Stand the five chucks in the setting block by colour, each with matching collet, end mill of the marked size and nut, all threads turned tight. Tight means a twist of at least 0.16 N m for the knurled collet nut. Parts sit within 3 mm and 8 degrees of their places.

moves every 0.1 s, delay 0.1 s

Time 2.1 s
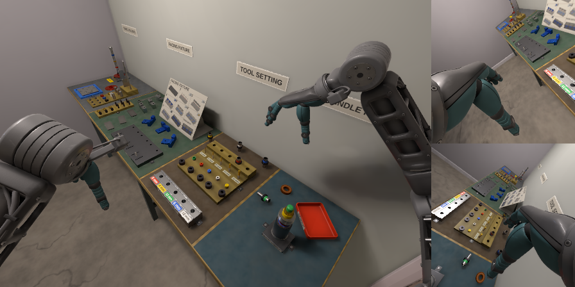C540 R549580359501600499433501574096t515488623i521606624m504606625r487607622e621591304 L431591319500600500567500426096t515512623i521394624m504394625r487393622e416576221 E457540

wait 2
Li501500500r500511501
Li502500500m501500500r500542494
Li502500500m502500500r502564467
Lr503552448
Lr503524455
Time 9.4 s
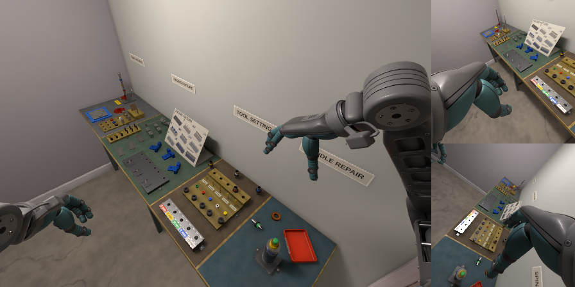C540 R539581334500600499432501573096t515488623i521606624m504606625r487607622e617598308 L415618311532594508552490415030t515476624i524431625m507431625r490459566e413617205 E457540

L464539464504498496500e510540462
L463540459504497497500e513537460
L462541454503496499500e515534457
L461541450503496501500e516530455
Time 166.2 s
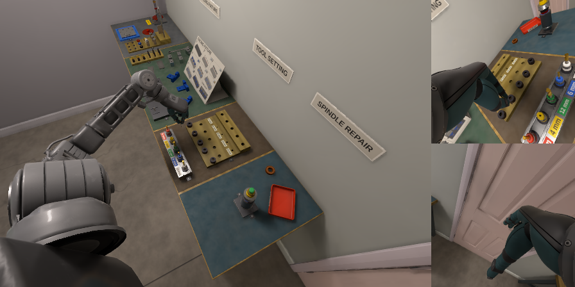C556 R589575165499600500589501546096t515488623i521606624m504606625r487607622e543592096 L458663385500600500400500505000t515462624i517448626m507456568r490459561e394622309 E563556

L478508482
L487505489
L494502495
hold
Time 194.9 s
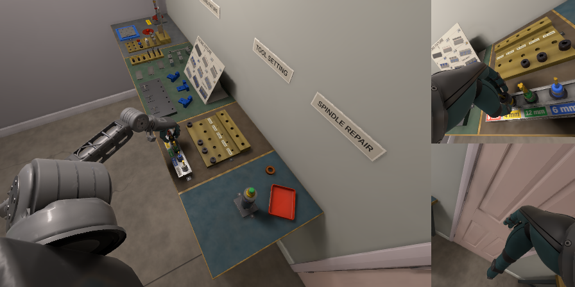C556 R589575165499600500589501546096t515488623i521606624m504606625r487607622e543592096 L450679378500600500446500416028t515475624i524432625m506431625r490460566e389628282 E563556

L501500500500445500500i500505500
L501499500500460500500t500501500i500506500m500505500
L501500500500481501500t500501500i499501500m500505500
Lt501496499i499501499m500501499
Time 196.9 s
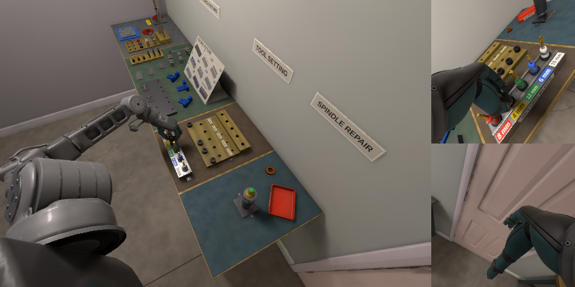C556 R589575165499600500589501546096t515488623i521606624m504606625r487607622e543592096 L450679378500600500401500513019t515470624i524437625m506436624r490458556e386613308 E563556

L500500500500545500500t500496499i500502499m500502499
L499500500500530500500t500501500i500499500m500499500r500501501
L500500500500507500500t500503500i500497500m500497500
L500500500500486500500t500504500i500496500m500496500
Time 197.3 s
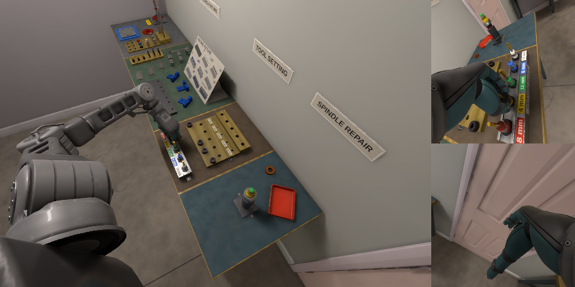C556 R589575165499600500589501546096t515488623i521606624m504606625r487607622e543592096 L450679378500600500415500553023t515472624i524436626m506435625r490458557e391610319 E563556

L500501500500465500500
L500501500500451500500t500501500i500496500m500499500r500500502e480510459
L500500499500444500500m500499500r500501505
L499499500500443500500t501500500r500501506e487515450
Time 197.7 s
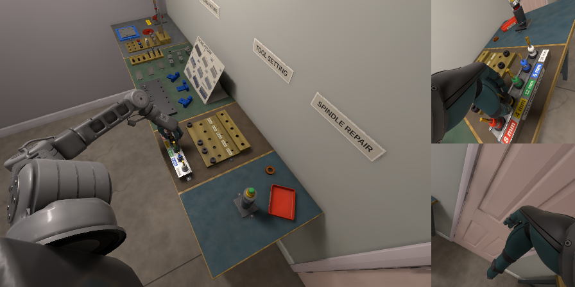C556 R589575165499600500589501546096t515488623i521606624m504606625r487607622e543592096 L450679378499600500400499497029t514475624i524431625m506432625r490459559e384613304 E563556

L500499500500444500500i499500500r500501506e498524450
L501500500500446499500
L501500500501446500500r500500503e515530458
L501500501501446500500t500499500i500502500m500501500
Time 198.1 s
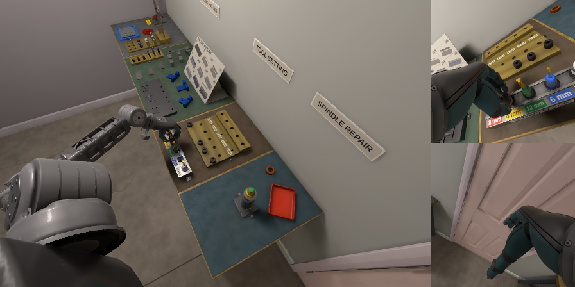C556 R588575165499600500589501546096t515488623i521606624m504606625r487607622e543592096 L450679378500600500430499429029t515475624i523431625m506431625r490460565e386623286 E563556

L501500500500444500500t500496500i500505500m500504500
L500500500500444500500e558548470
L500500500501458500500t500496500i500505500m500504500
L501501499500479500500t500501500m500504501
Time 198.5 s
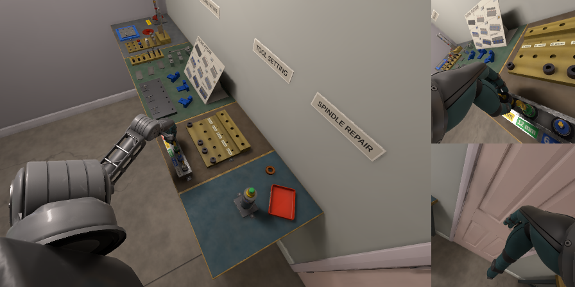C556 R589575165499600500589501546096t515488623i521606624m504606625r487607622e543592096 L450679378501600500493500400022t515472624i524435626m506435625r490460566e405640274 E563556

L499500500t500499500i500501500m500499500
Lt501492498i499503499m500502499r500500499
Lt501485496i499506498m500504497r500500497
Lt501484496i499507498m500506498
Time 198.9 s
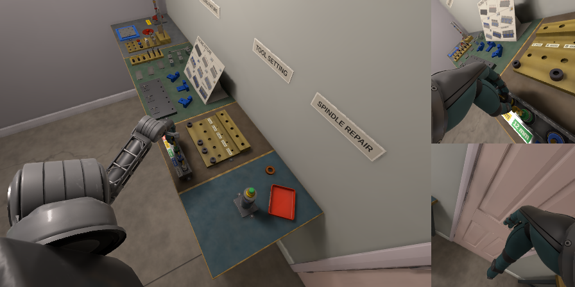C556 R589575165499600500589501546096t515488623i521606624m504606625r487607622e543592096 L450679378501600500498500400021t515472624i523436626m506435625r490460565e407641274 E563556

L500500501500507501500t501490497i499506498m500504498r500500497
L500501501500527501500t501490497m500505498r500500497
L500501500500546500500t501489497i499507498
L499500500500555500500t502488497r500500497
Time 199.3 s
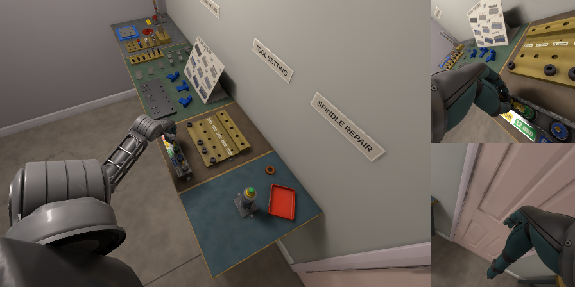C556 R589575165499600500589501546096t515488623i521606624m504606625r487607622e543592096 L450679378499600500475500403019t515471624i523437625m506436624r490460561e402638275 E563556

L500500500500555500500t502486496i499507498m499506498r500500497
L500500500499554499500t502484495i499508497e470456543
L500500500499553499500r500499498
L500500500499554499500i499508498r500499498
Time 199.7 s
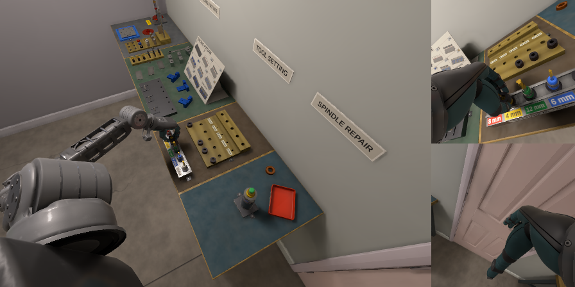C556 R589575165499600500589501546096t515488623i521606624m504606625r487607622e543592096 L450679378499600500411499454019t515470624i524437625m506437624r490459558e382617294 E563556

L500500500500556499500
L500500500500558499500
L500500500500557499500t501488497i499507498m500505499r500499499
L500500500500546500500t500495499i500503499m500502499r500499500
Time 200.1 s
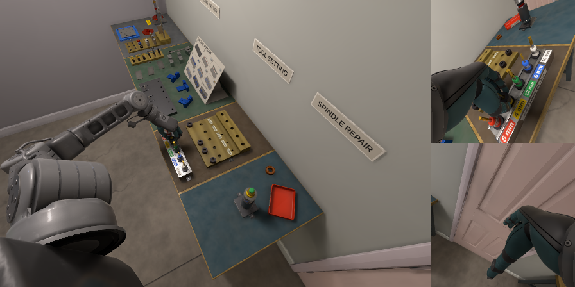C556 R589575165499600500589501546096t515488623i521606624m504606625r487607622e543592096 L450679378500600500402500521019t515470624i524437625m506437624r490459557e385613307 E563556

L500500500500532500500t500501500i500499500m500499500r500500501
L500500500500509501500t500503500i500497500m500497500r500501501
L500500500500488501500i500497500m500497500
L500501499500466500500
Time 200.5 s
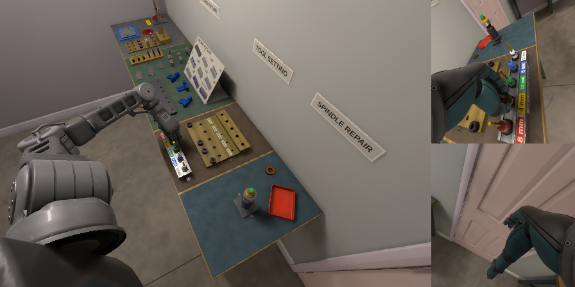C556 R589575165499600500589501546096t515488623i521606624m504606625r487607622e543592096 L450679378500600500412500548024t515473624i524434625m506434625r490459557e390610317 E563556

L500501499500452500500i500497500r500500502
L500501500500444500500t500501500m500499500r500501505e479510453
L500500500500443500500
L500499500501445500500m501499501r500501505e495520451
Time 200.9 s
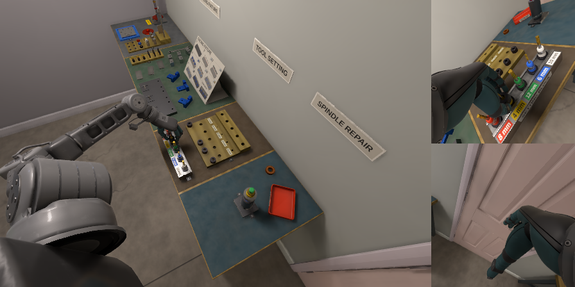C556 R589575165499600500589501546096t515488623i521606624m504606625r487607622e543592096 L450680378499600499402499479027t515474624i524431625m506433625r490460561e383614300 E563556

L500499500501446500500t500501501m501499501r500500504e507529451
L502500500501446499500
L501500501501446499500i499501500m500501500r500500502e528538460
L500500500501445500500t500494500i499505500m500505500
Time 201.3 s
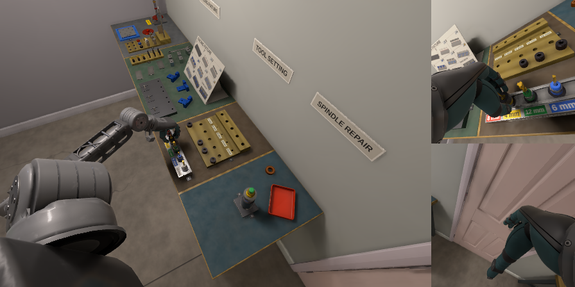C556 R588575165499600500589501546096t515488623i521606624m504606625r487607622e543592096 L450679378500600500443500418029t515475625i524431625m507432625r490460565e389627282 E563556

L501501500500443500500
L501500500500456500500t500494500i500505500m500505500
L501500500500477500500t501500500i500501500m500506500
L500500500t502494498i500502499m500503499
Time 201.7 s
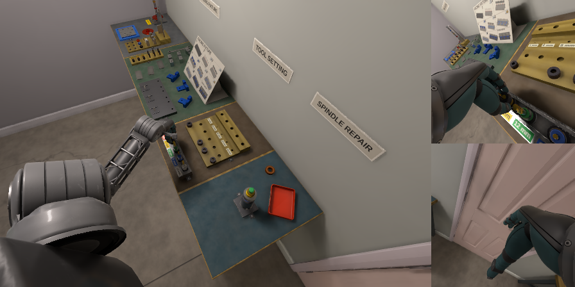C556 R589575165499600500589501546096t515488623i521606624m504606625r487607622e543592096 L450679378501600500497500400021t513472625i524435626m507436626r490460566e406641274 E563556

Lt503487496i499505498m500505497r500499498
Lt503480494i499508498m499506496r500500497
Lm499507497
L501500500500505500500t504478493i499510497m499509496r500500497
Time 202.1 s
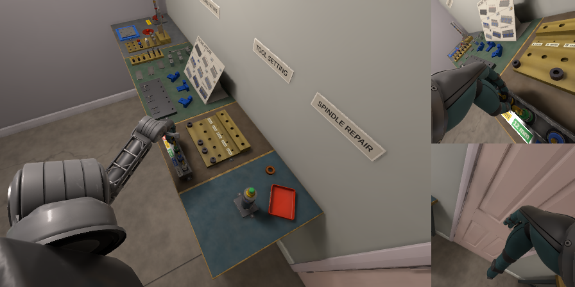C556 R589575165499600500589501546096t515488623i521606624m504606625r487607622e543592096 L450679378500600500498500400018t514470624i524436625m506437625r490460563e406641274 E563556

L501500500500525500500t505468486i498516494m500514493r500500497
L501500501500545501500t506466485i497518494m500515493
L500500501500555500500t506465484i497518493m500516492r500500497
L501500500499555500500e455451539
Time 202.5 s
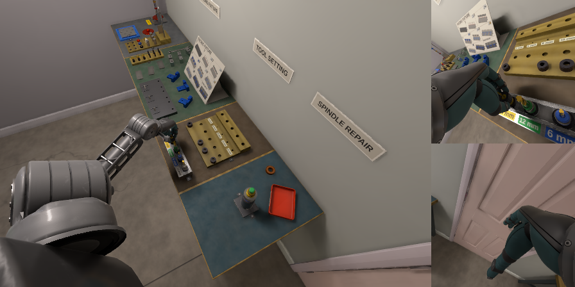C556 R589575165499600500589501546096t515488623i521606624m504606625r487607622e543592096 L450679378499600500450500414017t513469624i524437625m507438625r490460560e390629281 E563556

L501500500499553499500t507465484r500499497
L501500500499552499500e487471541
L501500499499554499500
L501500499500556500500r500499499
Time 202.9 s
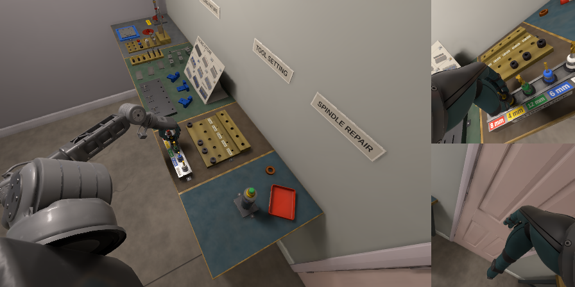C556 R589575165499600500589501546096t515488623i521606624m504606625r487607622e543592096 L450679379499600500405499470017t513469624i524437625m508438625r490459557e383616298 E563556

L501500499500557500500
L500500499499557500500t507470488i497515495m498514494
L500499499499548500500t503487496i499506498m499506498
L500499499500534500500t500501500i500499500m500499500r500501501
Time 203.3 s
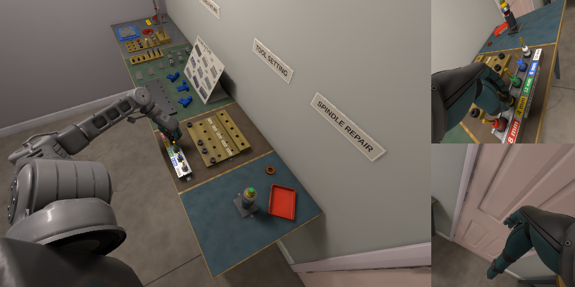C556 R589575165499600500589501546096t515488623i521606624m504606625r487607622e543592096 L450679379500600500407500537017t513469624i524436625m507438625r490458556e388612312 E563556

L499500498500511500500t500503500i500498500m501497500
L499500499500490500500t500504500i500496500m501495500
L499501499500468500500t501506500i500494500m500494500r500501503
L500501499500453500500t502505500i500497500m499495500r500501505e480510459
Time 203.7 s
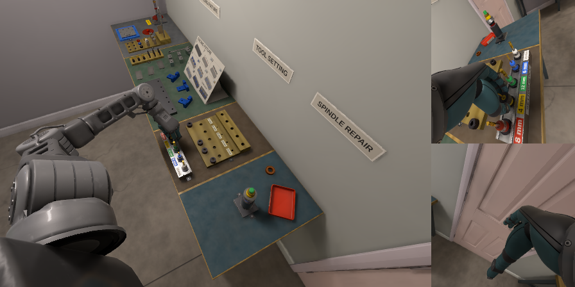C556 R589575165499600500589501546096t515488623i521606624m504606625r487607622e543592096 L450679378500600500407500537027t513474624i524432625m508432625r490459558e389612314 E563556

L500501499500445500500t502502500m499498500r500501506
L500500500500443500500i499501500r500500505
L501499500501444500500m500501500r500500504e495522450
L501499500501446500500t500499500e505529451
